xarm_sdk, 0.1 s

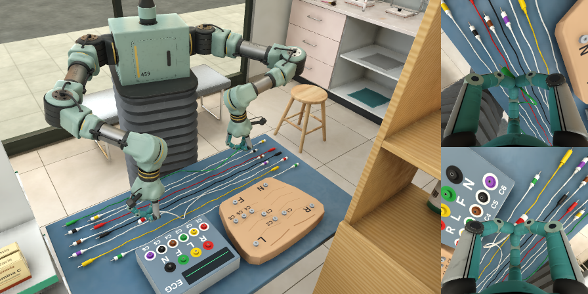R 605 -165 124, 11 -15 -98, -95 -31 -6, 1, tips 0 -9 133, 6 4 130, -8 6 133. L 378 257 115, -1 16 -99, 96 28 3, 2, tips 0 10 132, 7 -4 129, -7 -6 132. Base. Camera 1313 -240 929, -73 32 -61, 37 93 4
right.set_servo_cartesian([605.2, -165.4, 124.5, -176.5, -10.0, -72.8])
right.set_gripper_position(8)
right.move_thumb(0.0, -8.9, 132.6)
right.move_index(5.6, 3.6, 129.7)
right.move_middle(-8.1, 6.4, 132.8)
left.set_servo_cartesian([378.4, 256.8, 115.4, 178.0, -9.3, 106.4])
left.set_gripper_position(11)
left.move_thumb(0.0, 9.5, 131.5)
left.move_index(6.8, -3.6, 128.6)
left.move_middle(-7.3, -6.2, 132.2)
base.move(0.0, 0.0, 0.0)

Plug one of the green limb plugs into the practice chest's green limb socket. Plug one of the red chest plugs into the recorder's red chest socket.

right.set_servo_cartesian([614.9, -134.1, 132.0, -172.1, -2.3, -80.8])
right.set_gripper_position(0)
right.move_thumb(0.0, -3.1, 128.5)
right.move_index(2.0, 1.7, 127.5)
right.move_middle(-0.3, 0.4, 126.7)
left.set_servo_cartesian([418.0, 235.3, 121.9, 173.1, -1.1, 113.3])
left.set_gripper_position(0)
left.move_thumb(0.0, 5.2, 128.6)
left.move_index(5.1, -2.7, 127.7)
left.move_middle(-0.5, -0.1, 126.3)
base.move(0.0, -0.1, 0.0)
